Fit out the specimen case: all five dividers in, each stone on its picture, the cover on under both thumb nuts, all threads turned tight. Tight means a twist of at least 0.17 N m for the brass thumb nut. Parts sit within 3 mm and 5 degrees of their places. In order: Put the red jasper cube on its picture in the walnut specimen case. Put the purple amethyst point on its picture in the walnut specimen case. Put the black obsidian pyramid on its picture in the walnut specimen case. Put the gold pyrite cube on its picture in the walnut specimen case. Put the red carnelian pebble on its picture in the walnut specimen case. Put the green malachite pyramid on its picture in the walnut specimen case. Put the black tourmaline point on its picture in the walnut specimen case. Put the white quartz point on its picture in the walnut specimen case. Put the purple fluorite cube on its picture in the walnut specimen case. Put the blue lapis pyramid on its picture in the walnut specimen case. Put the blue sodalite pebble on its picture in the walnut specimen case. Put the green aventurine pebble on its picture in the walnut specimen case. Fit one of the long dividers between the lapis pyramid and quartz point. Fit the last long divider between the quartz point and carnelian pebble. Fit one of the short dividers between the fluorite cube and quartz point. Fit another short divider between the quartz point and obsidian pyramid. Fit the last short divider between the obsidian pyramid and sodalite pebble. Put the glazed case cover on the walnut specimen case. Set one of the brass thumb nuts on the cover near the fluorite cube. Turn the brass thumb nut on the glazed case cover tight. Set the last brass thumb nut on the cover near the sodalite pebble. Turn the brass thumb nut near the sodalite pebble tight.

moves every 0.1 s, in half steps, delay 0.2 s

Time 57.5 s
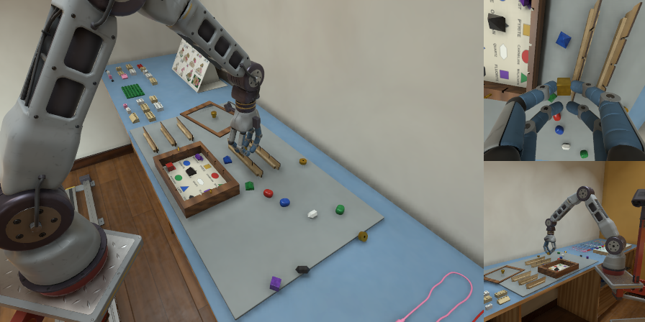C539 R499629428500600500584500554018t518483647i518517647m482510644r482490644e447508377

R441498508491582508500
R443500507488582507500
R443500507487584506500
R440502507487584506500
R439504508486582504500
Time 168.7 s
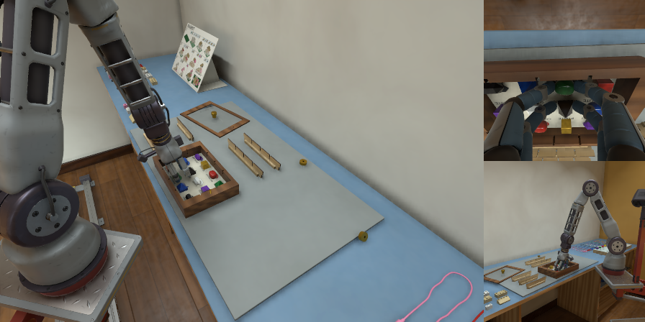C539 R447649420517598511447500585025t518480646i518521647m482520646r482480646e422500381

Rt500504499m500497499r500503499
Ri500496499
Ri500495499m500499500
hold
R496500500
hold
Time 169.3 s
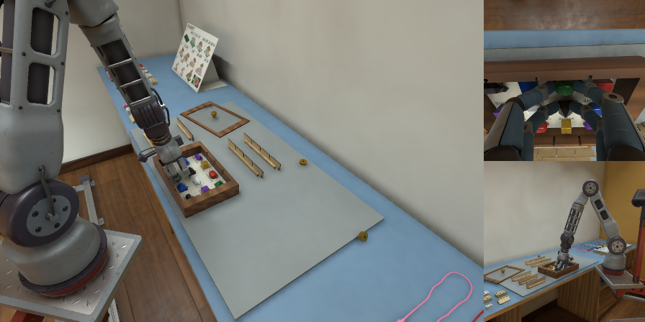C539 R447649420517598511447500585023t518481646i518520647m482515645r482485645e422500381

R497500499
hold
hold
hold
hold
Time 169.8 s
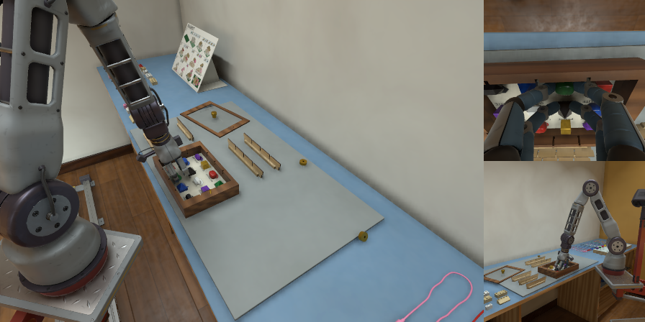C539 R447649420517598511447500585023t518481646i518520647m482515645r482485645e422500381

Rt500502500i500497499
Rt500501500i500499500
R502500499t500499500i500501500m500501500r500499500
hold
Rt500499500i500501500m500502500r500498500
Rt500498500i500502500m500502500r500498500
Rt500497500i500503500m500504500r500496500
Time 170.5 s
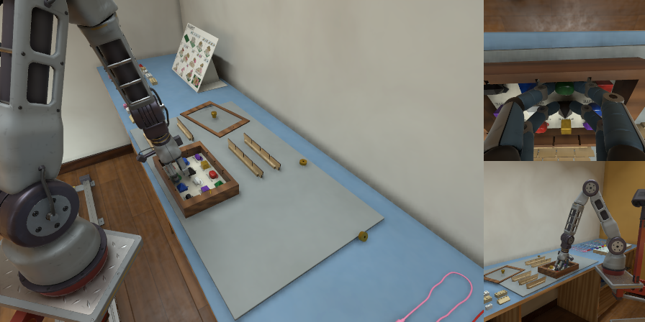C539 R447649420517598511447500585026t518479647i518522647m482517645r482483645e422500381

Ri500503500m500505501r500496501
Rm500505501r500495501
Rt500499500m500504501r500496501
Rm500503501r500496501
hold
hold
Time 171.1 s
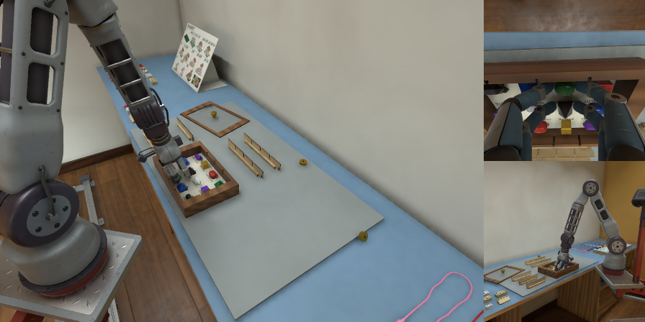C539 R447649420517598511447500585032t518476647i518524647m482523646r482477646e422500381

R498488501t500499500i500501500m500501500
R500472500499502498500
R512456504499508491500m500501500
R526450512499516484500r500499500
R548456524501534487500
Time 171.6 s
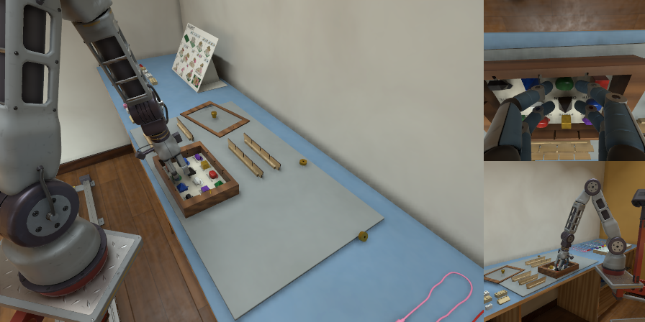C539 R449642421522597510450502587034t518475647i518525647m482524647r482476646e419498376

R568468533503552493500
R579482536503564501500
R579490536505570504500
R581496534507572507500
R581498534509572511500
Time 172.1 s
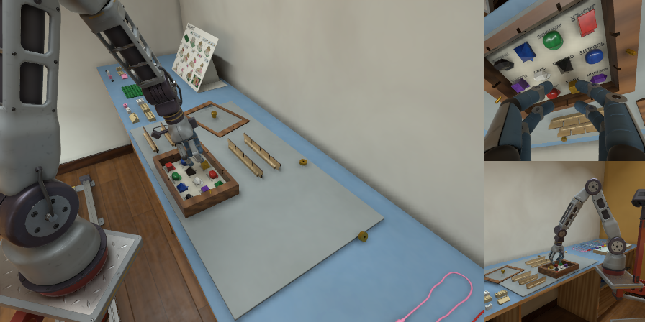C539 R468636429526596499502500600034t518475647i518525647m482524647r482475646e423499378

R582500536510572512500
R582502536511572514500
R582504536512572516500
R583508535512570519500
R580516533511558517500
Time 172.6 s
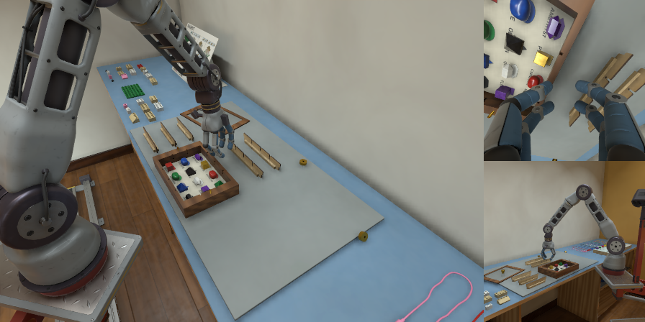C539 R489636439510599496565497576034t518475647i518525647m482524647r482475646e439509386

R570524529508546514500
R549524521507528507500
R528522511
R512512504502502499500
R504506502500500500500
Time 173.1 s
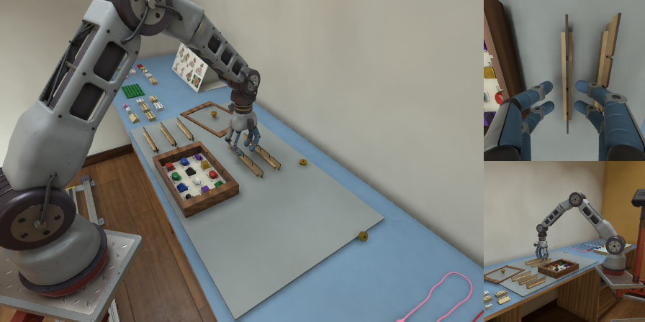C539 R503641445500600500584500554034t518475647i518525647m482524647r482475646e453520390

hold
hold
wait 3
R498508501t500504500i500496500m500496500r500503500
R498516501t500505500i500494500m500495500r500505500
R498522501t500505500m500495500
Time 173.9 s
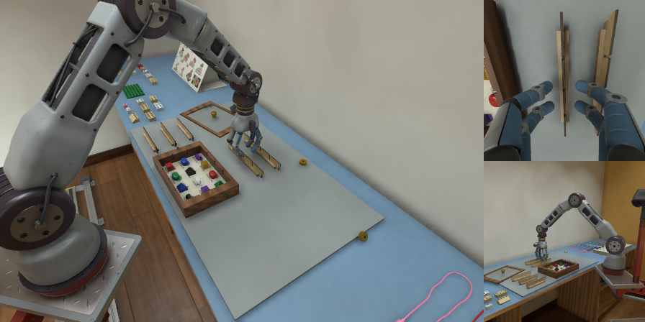C539 R503643445500600500584500554033t518476647i518525647m482524647r482475646e453521391

R498522501t500505500i500494500m500495500r500505500
R498516501t500505500i500494500m500495500r500505500
R500510500t500505500i500494500m500495500r500505500
Rt500505500i500494500m500495500r500505500
Rt500505500i500494500m500495500r500505500
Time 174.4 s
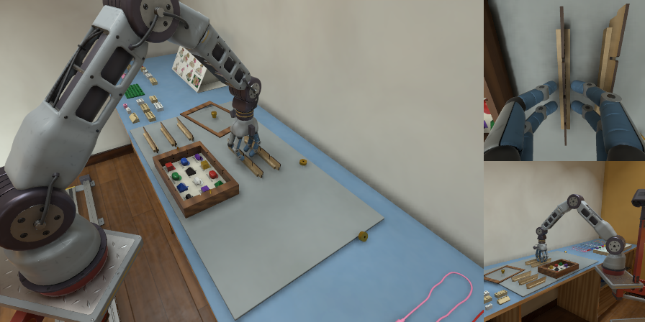C539 R503647445500600500584500554017t518483647i518516647m482517647r482482646e455523393

Rt500505500i500494500m500495500r500505500
Rt500505500i500494500m500495500r500505500
Rt500505500i500494500m500494500r500505500
Rt500505500m500494500r500505500
Rt500500499i500499499m500495500r500505500
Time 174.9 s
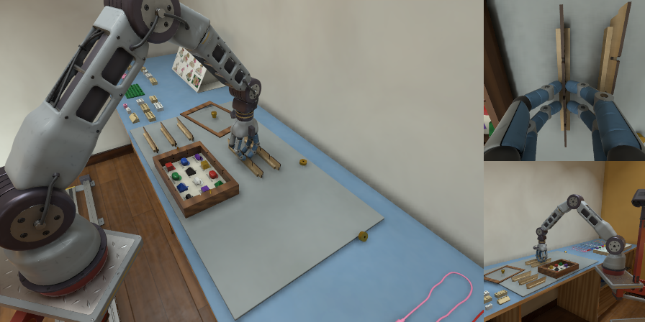C539 R503648445500600500584500554002t518491647i518509647m482510647r482489647e455523393

R500498500t500506497i500490495m500492496r500507497
R497486499t500517491i500474486m500477487r500522488
R496470498t500527484i500463474m500465475r500534476
R489452493500498500500t500529482i500460471m500462472r500538473
R477440486
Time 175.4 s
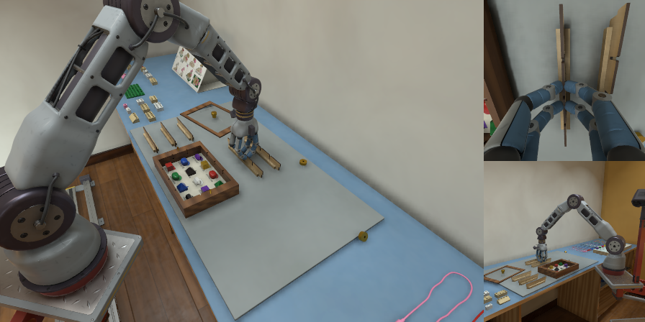C539 R502645445500600500584500554000t518492647i518506647m482507647r482492646e453521391

R458444474500496500500m500463473r500536474
R441458466500494500500
R423472456500492500500
R412486449500492500500
R408494447500492500500
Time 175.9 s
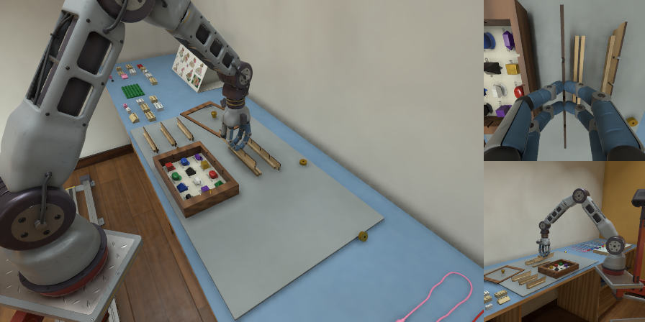C539 R489632437500600500582499558000t518493646i518506647m482506646r482493646e442508382

R408498447498492501500
R407500445498492501500
R409504446501492502500
R420508451501494502500
R433512461498496501500
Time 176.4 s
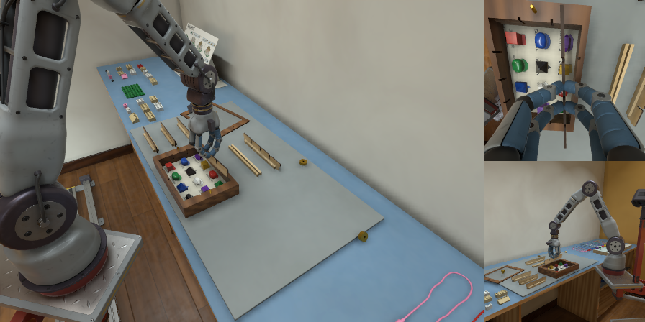C539 R467631424501600500578499563000t518493646i518506647m482506646r482493646e428498372

R455516474
R474516485
R490510495
hold
R500500500
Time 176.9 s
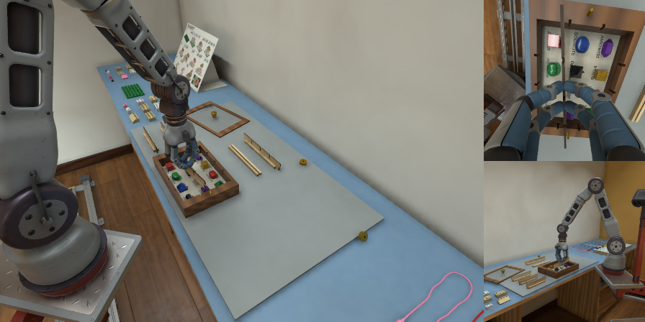C539 R454635416500600500576500565000t518493646i518506647m482506646r482493646e423496370

hold
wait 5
R503502501503498501500
R506504501504498500500
R506508501
R503514501
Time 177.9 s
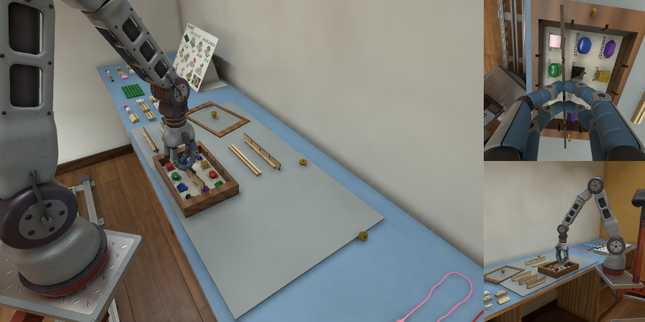C539 R454636416500600502575499566000t518493646i518506647m482506646r482493646e424496369

R500514500500508500500
R500510500500516500500
R500508500500518500500
R499508498500516500500
R499510498500510500500
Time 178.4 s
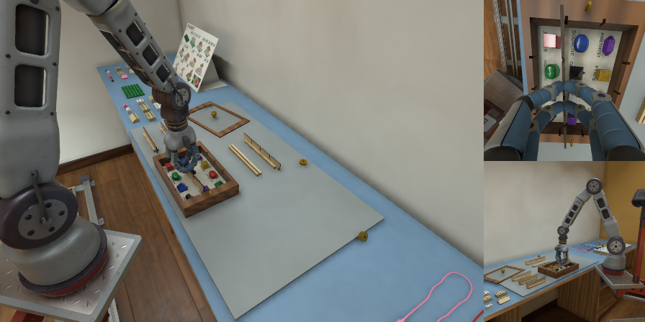C539 R454639416500600502581498559000t518493646i518506647m482506646r482493646e425497372

R500510500
R500510500
R500508500
R500506500
R497504499
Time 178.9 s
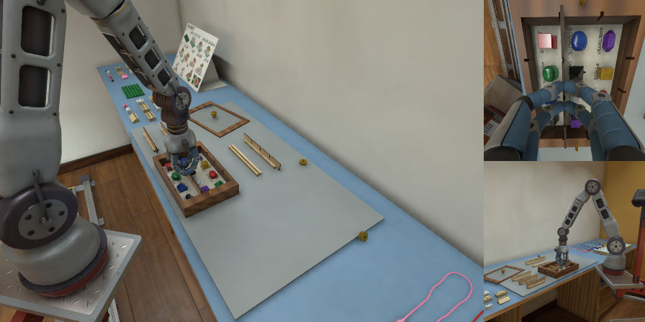C539 R454641416500600502584498555000t518493646i518506646m482506646r482493646e427498373

hold
R496504498
hold
R496504498
R496504498
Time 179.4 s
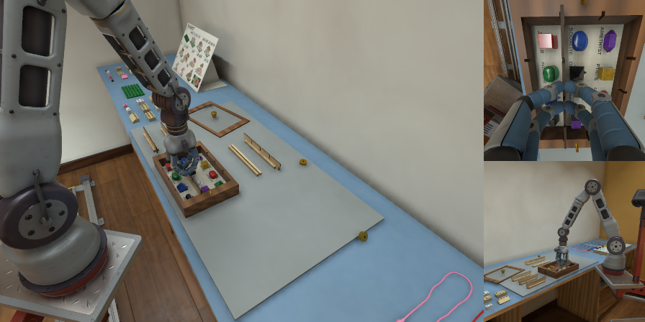C539 R454641416501600502584498555000t518493646i518506647m482506646r482493646e426498373

R496506498
R499506498500500500500
R503506501
hold
hold
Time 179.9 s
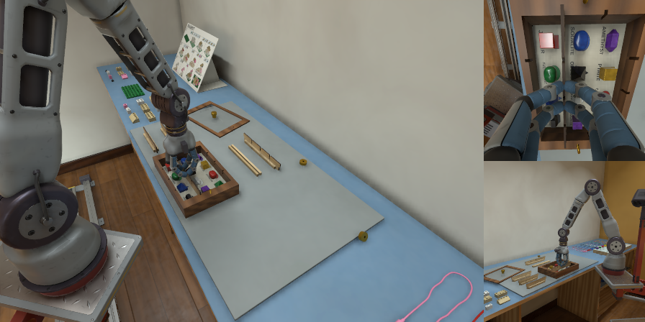C539 R454642416501600502584498555000t518493646i518506647m482506646r482493646e427498374

R501498502
hold
hold
R501502502
R501506502
R501508502
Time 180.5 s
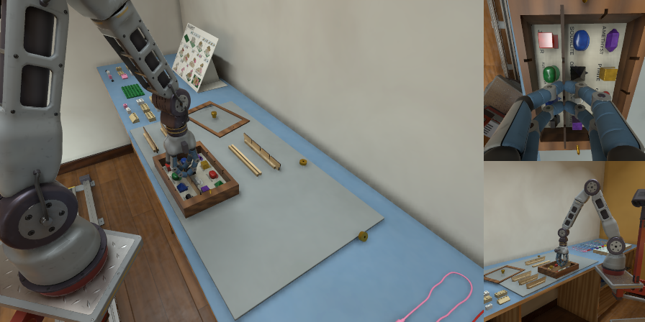C539 R454642416500600502584498555000t518493646i518506647m482506646r482493646e427498374

R500510500
R500512500
R501512502
R501510502
hold
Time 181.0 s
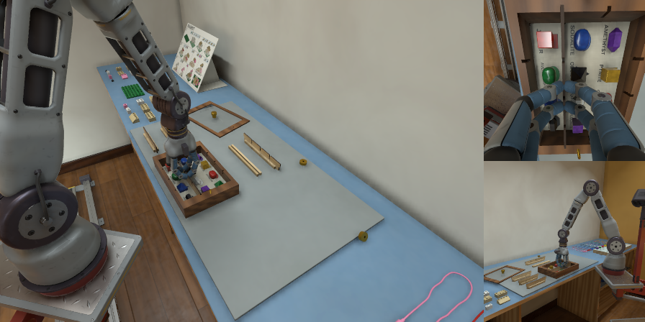C539 R454645416500600502584498555000t518493646i518506647m482506646r482493646e428500376

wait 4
Rt500515493i500478489m500479489r500520489
Rt500501500i500499500m500499500r500501500
R501500502t500499500i500501500m500501500r500499500
hold
Rt500500499i500500499m500500499
Rt500500499i500501499m500501499r500500499
R500500500t500496499i500505499m500505499r500496499
Rt500493500i500509500m500508500r500493500
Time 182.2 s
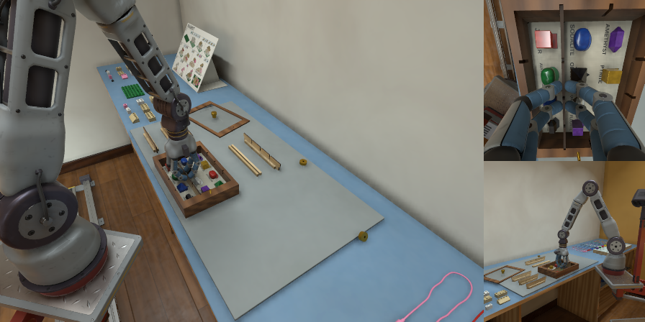C539 R454645416501600502584498555002t518490646i518508647m482508646r482490646e429500377

Ri500507500m500507501
Rt500497500i500504500m500504501r500497501
hold
R500498500t500501500
R500496500r500501500
R500496500
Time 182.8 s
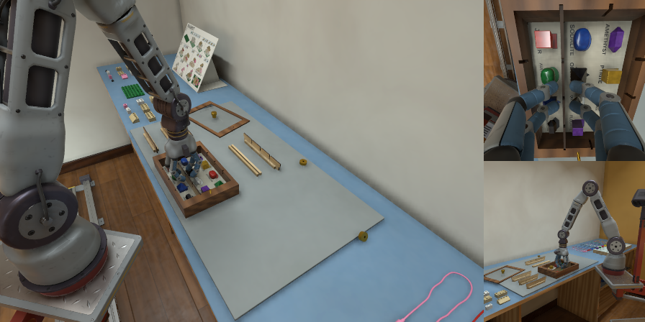C539 R454645416501600502584498555016t518484646i518516646m482515646r482484646e428500376

R500496500
hold
R500498500
hold
hold
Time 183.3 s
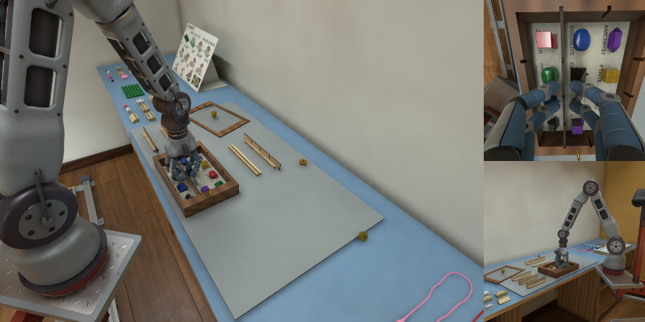C539 R454644416501600502584498555015t518484646i518516646m482515646r482484646e428499376

hold
R500488500t500496500i500504500m500504500r500496500
R505478504t500492500i500507500m500508500r500492500
R523472514t500491500i500509500m500509500r500491500
R544474525
R566480537
R580486549
